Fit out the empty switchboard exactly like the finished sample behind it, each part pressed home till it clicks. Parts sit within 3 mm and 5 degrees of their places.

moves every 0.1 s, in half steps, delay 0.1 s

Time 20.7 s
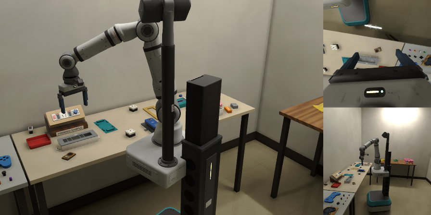C525 R398656583500600500432500427110e485564591

hold
B501500502
B503500508
B505500517
B508500529
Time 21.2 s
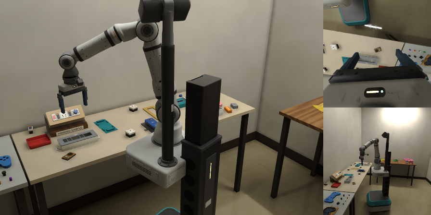C525 R398656583500600500432500426110e484564591

R500500498 B511501540
B513501550
R500500498 B516501560
B519502569
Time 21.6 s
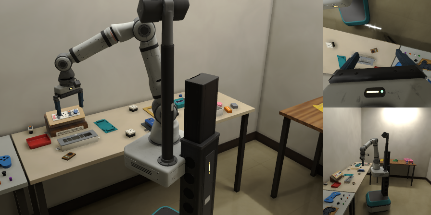C525 R394656574500600500440500420110e479564591

B521502578
B523502586
B525504595
R500500498 B527506601
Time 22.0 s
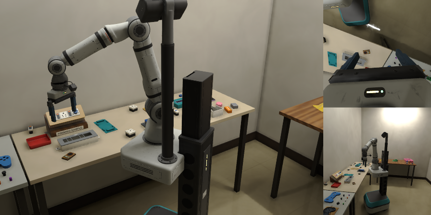C525 R392656561500600500452500412110e474564591

B527505603
B527506605
R506498501 B530510605
B531510599
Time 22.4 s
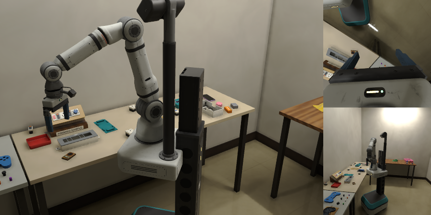C525 R393656532500600500480500402110e461564585

B527505592
B529509594
B530512587
B526506579
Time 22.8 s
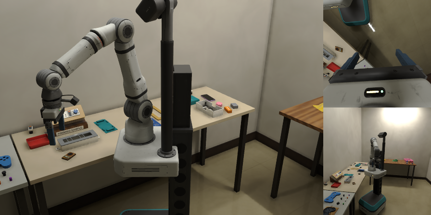C525 R399657507501600501507501400110e453564577

B525507578
R503494503 B527512569
B524509564
B520506562
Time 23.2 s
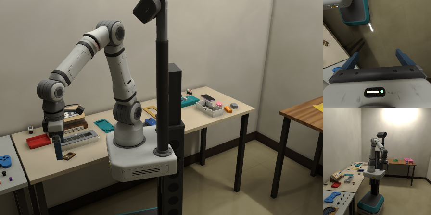C525 R411657490501600501530501404110e447564570

R505490513 B520510557
B517510554
B512508549
B511510543
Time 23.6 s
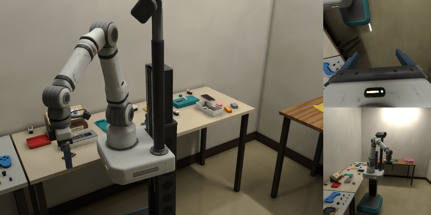C525 R421656481500600500545500411110e443564564

B510512533
R496506493 B507511525
B505511522
B502512514
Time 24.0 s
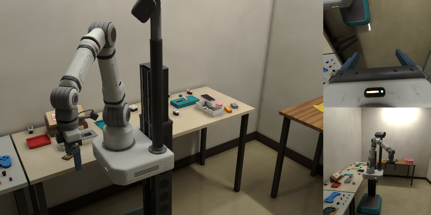C525 R425656476500600500551500414110e442564561

R497504497
hold
hold
hold
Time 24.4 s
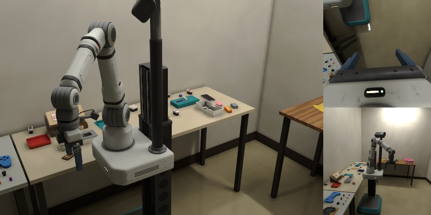C525 R426656476500600500552500414110e441564561

hold
hold
hold
hold
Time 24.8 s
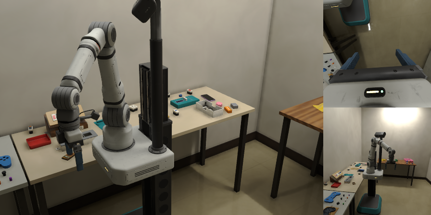C525 R426656476500600500552500415110e442564561

hold
R481508527 B500500500
R459518556500502500500
R440526581498506500500
R432532591500512500500
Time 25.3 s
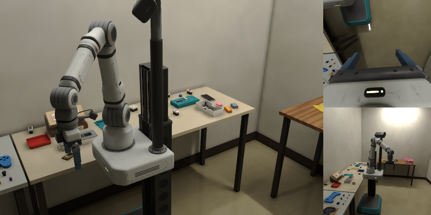C525 R422658481500600500552500414110e441564564

R431534595500518502500
R429534597500524502500
R430532599500528502500
R427532598500530502460
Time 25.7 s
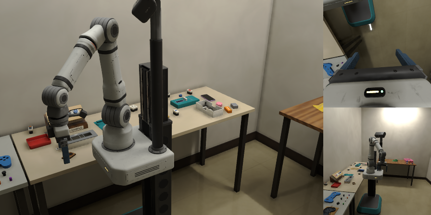C525 R407665501500600499541499409110e442562575

R427534598500532502460
R427534598501532504460
R429534597501530506465
R429534597501530506500
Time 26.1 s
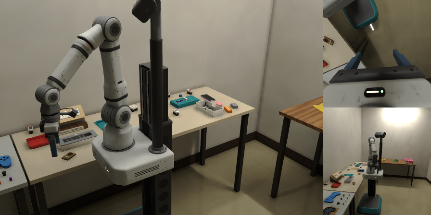C525 R390673524499600499516499401086e443562581

R427534598501532506500
R427534598501532506500
R427534598504530507500
R430534599504530507500
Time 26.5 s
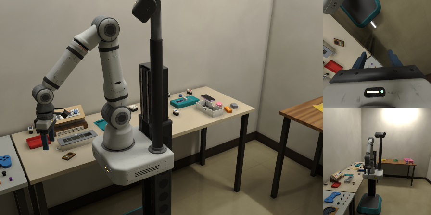C525 R377679542496600499496499400064e441562580

R430534601502530508500
R430534601502532510500
R432534601504532509500
R432534603506530509500
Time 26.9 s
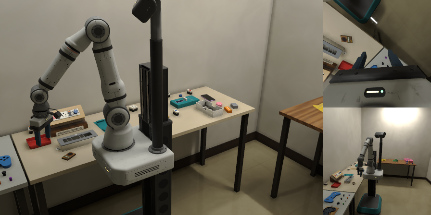C525 R363687563491600501474499403064e432563579

R433534605506530507500
R435534604504532507500
R437534604504532507500
R437534606506530507500
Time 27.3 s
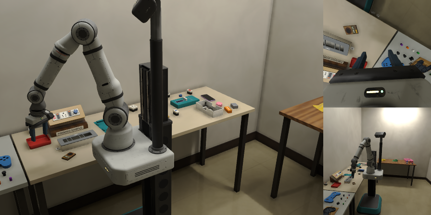C525 R347695587486599507450499413064e414567584

R437534606506530507500
R437534606506532507500
R439534605505532505500
R440534607505530503500
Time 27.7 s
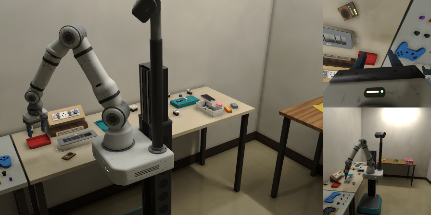C525 R335702610485598513432499427064e400574593

R440534607505530503500
R440534607505528503500
R439534605505522503500
R440536607502516502500
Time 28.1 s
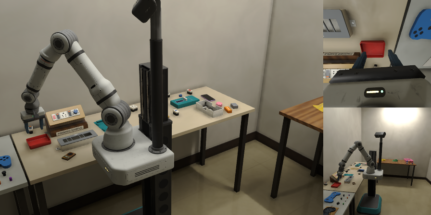C525 R322709632487597519419500442064e387584604

R440534607
R440534607
R439534605502500502500
R443534603
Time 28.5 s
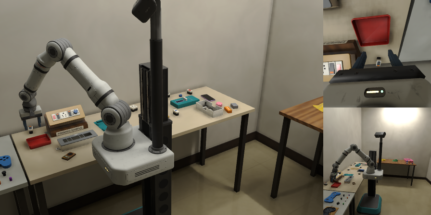C525 R310717654487597520416500446064e377597617

R451528586
R461520564
R477510534
R492504512
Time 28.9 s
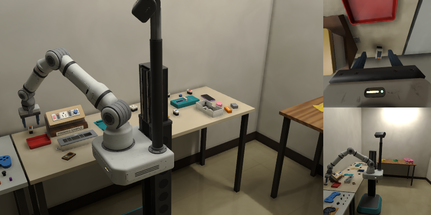C525 R301722671487597520416500446064e372608624

hold
hold
R487510513495516497476
R475524526490530494500
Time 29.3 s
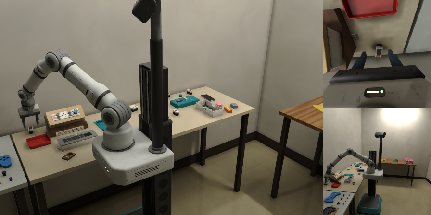C525 R300722671487597520415500447064e371610625

R477536526486530493500
R485538518487520495500
R493530508493510497500
R497522503498504500473
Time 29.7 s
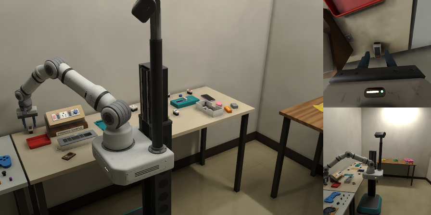C525 R296730676495599513407500464040e367622630

R498510498
hold
R502500500
R502496500500498500490
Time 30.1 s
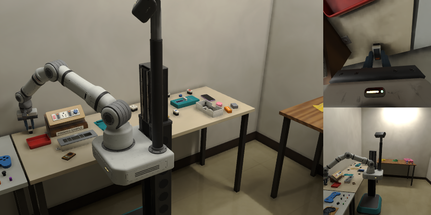C525 R296732676495599513406500465022e366623630

R502466500500498500490
R507432494500500500490
R531416475500498500500
R559424450500494500500
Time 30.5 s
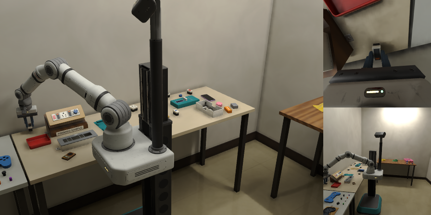C525 R296725676495599513407499464022e368618629

R580448433500492498500
R592474425500492498500
R600494425500492498500
R605500428500490498500
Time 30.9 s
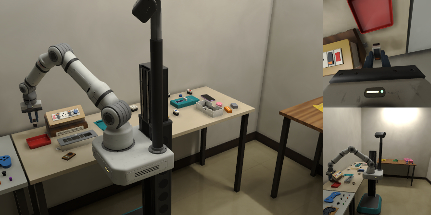C525 R312713663494599513409500459022e379597621

R608500433500490500500
R611500439500490500500
R615500446500490498500
R616500452498492498500
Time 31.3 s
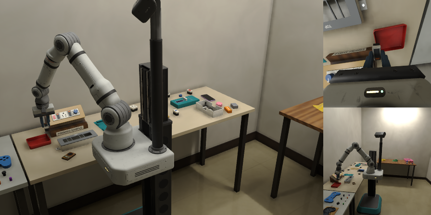C525 R338713647493599513412500452022e394581612

R617504456498492498500
R614508461500492498500
R592518470
R563526478
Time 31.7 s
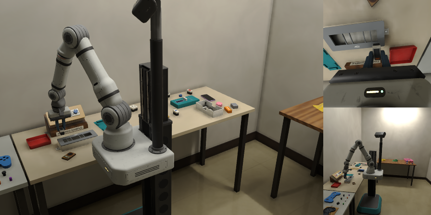C525 R360714639492599512415500447022e403575609

R530520489
R509506496
hold
hold
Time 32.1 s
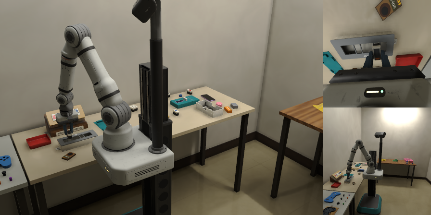C525 R368718636493599512415500447022e404575609

hold
hold
R497504505
R494508510500498500500
R495514507
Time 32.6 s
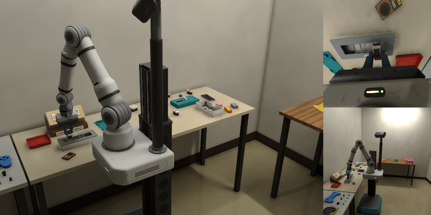C525 R368719637493599512416500446022e403575610

R498518502
R500520500
R502522500
R500522500
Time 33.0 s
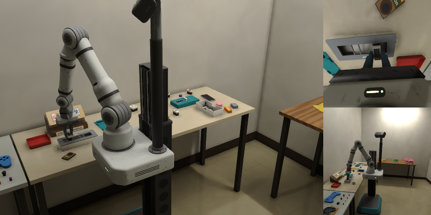C525 R367723637493599512416500446022e400578613

R502522500
R502524500
R500526500
R500530502
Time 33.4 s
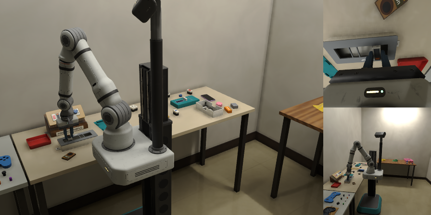C525 R367726637492599512416500446022e398580614

R500536500
R500526500
R500522500
R502510500
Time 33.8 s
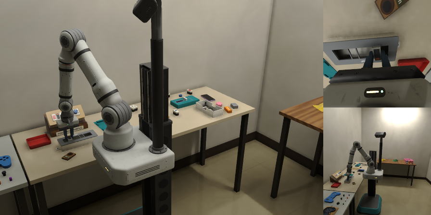C525 R367727637492599513416500446022e396581615

R502498500
R502496500498500498500
hold
hold
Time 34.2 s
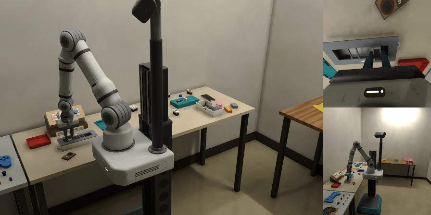C525 R367727638492599512416500446022e397581615

R502496498500500500510
hold
hold
hold
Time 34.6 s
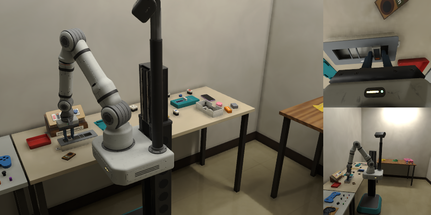C525 R367727637492599512416500446032e397580615

R500496500
R500472502
R501444504498500498532
R503434503488502490500
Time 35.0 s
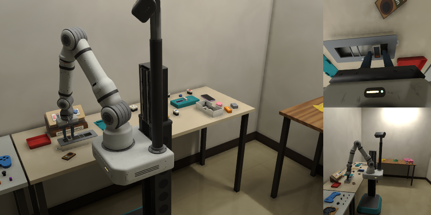C525 R367723638492599512416500446036e399579614

R500440500478500484500
R498460498481500488500
R500484498491500496500
hold
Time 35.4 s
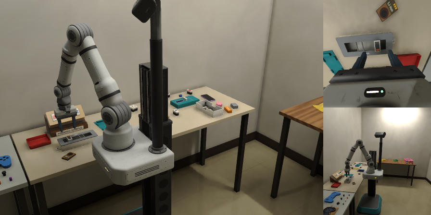C525 R367712637500600500416500446064e407574610

hold
R500500500
B498500500
B493500500
